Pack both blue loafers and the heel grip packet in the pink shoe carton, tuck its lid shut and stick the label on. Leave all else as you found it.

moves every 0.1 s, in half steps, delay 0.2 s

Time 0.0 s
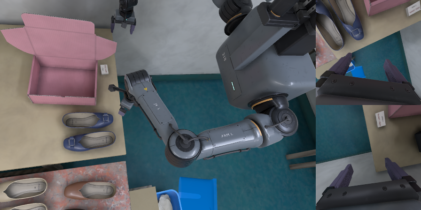C564 R513752451497600496401496486094e570651490 L525750343498600507543495590094e558659276

hold
B498504501
B491513502
B483525503
B476536505
B471544506
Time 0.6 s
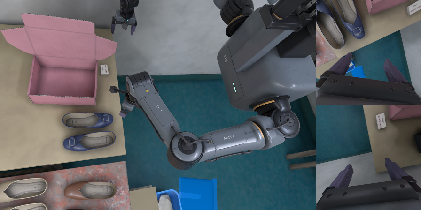C564 R516751446497600496401496486094e574651485 L529750338498600507543495590094e563659271

B468547506
B469545506
B474539506
B480530505
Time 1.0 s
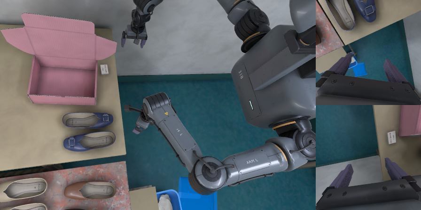C564 R532752425497600496401497484094e588651466 L548750317498600507541495591094e582659252

B487519503
B496508501
B503510504
B507523509
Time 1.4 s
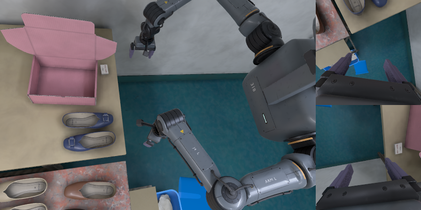C564 R540752415497600496402497483094e595651458 L556750308498600507540495591094e591659243

B509538515
B511548519
B511551520
B510547518
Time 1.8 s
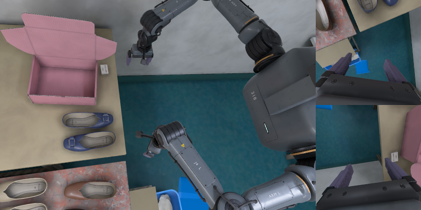C564 R535752395497600496402496479094e589651439 L556750288497600506536495593094e594659225

B508537514
B505523509
hold
hold
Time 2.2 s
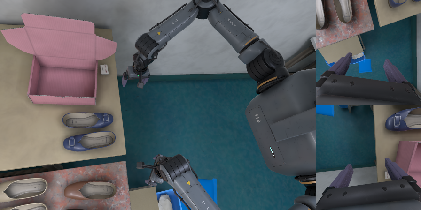C564 R532752371498600496403496474094e584651418 L558750265497600506532495595094e599659204

R499494504500504502500 L501496506502500502500 B500500500
R498490491495508503500 L501490496501500504500
R497484479491516504500 L501484488501500506500
R494476480490522508500 L502484498503500507500
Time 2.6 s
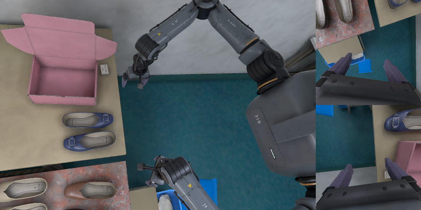C564 R532751370496600494403495477094e585651418 L558749265495600507532495594094e599659202

R490468479488528510500 L504480501504500509500
R490468473485530511500 L504472493503500513500
R490466471485530511500 L502466492505500515500
R492466472485532511500 L503464495505502515500
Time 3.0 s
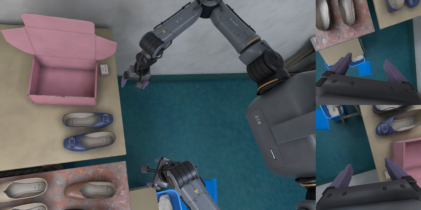C564 R530744365487598487401487498094e589650422 L558744264487599509533495594094e602657197

R491466475485530511500 L504462493505502515500
R493468476486528509500 L504458491506500518500
R491466475486530509500 L504456491506500520500
R490466473485532511500 L504458491506500518500
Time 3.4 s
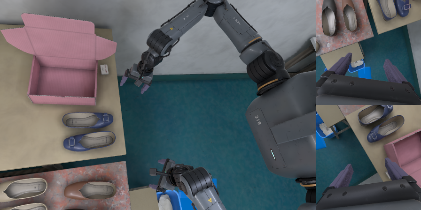C564 R528737360477595481404481520094e593650424 L559737263477596513534496594094e605655191

R489466475485532511500 L504460493506500518500
R491464475485530511500 L504460493506502518500
R491464475485530511500 L504458493506502518500
R489464475485532511500 L504456491506500518500
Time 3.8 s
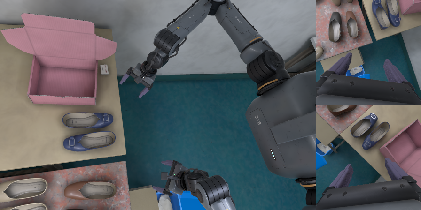C564 R526730354464591478414477545094e596650426 L560727261463591517535496594094e611652182

R489464475485532511500 L506454491506500518500
R491464475485532511500 L506454491506500520500
R491464475485532511500 L504458493506500520500
R491464475485530511500 L504458493506502518500e533488472
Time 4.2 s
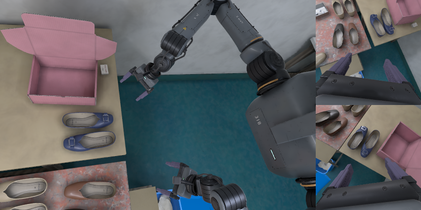C564 R524720348450584478432477570094e596649427 L561716259449583522536497593094e619649174

R489464477485530511500e482490488 L504458491504502517500
R491464477485532511500e477488483 L504458491504500517500
R490464479487530512500e470484479 L506456493506500518500
R493466478487528512500e466488476 L506454491506500518500
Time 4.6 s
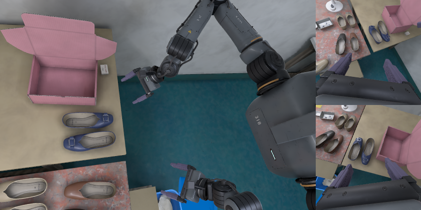C564 R522713344439577482450481585094e594648425 L562707257439575525537498593094e625647169

R493466478485530511500e461488471 L504456491506500518500
R493466478486532509500 L504460493506502518500
R490464479485532511500 L506466493505502515500
R490464479485532511500e451472446 L506468493503500513500
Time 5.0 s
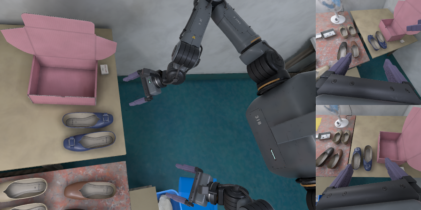C564 R520705338429569490476489596094e584644417 L564697255429564529537499593094e635647163

R492468482488530510500e452460440 L503474495504500511500
R493472484490526508500e458458441 L501480496504500509500
R496480489492518507500e473458455 L500484498503500507500
R497486493495512503500e485458466 L502488498501500504500
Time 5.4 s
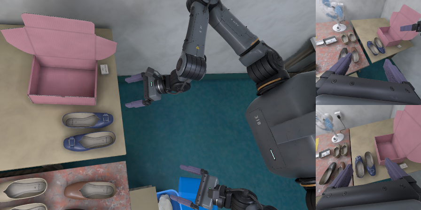C564 R519697334422563500498498600094e574637405 L564691254423556531537500593094e640647160

Re494476482 L502494498502500502500
R500498500500502500500
hold
hold
